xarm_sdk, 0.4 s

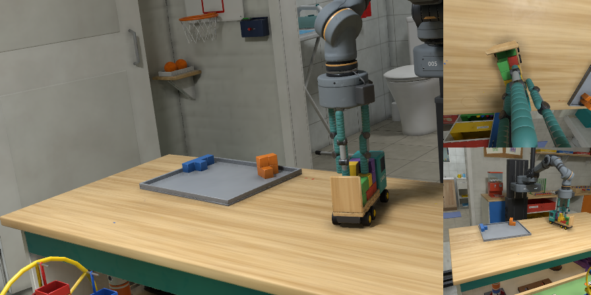R 686 46 100, 0 -1 -100, 72 -70 0, 44. Base. Camera 1923 867 533, -70 -67 -23, -66 74 -12
arm.set_servo_cartesian([686.0, 45.6, 100.2, 179.8, 0.4, 45.7])
arm.set_gripper_position(289)
base.move(0.0, 0.0, 0.0)

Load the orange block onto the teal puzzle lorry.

arm.set_servo_cartesian([686.1, 45.7, 109.3, 179.8, 0.4, 45.8])
arm.set_gripper_position(282)
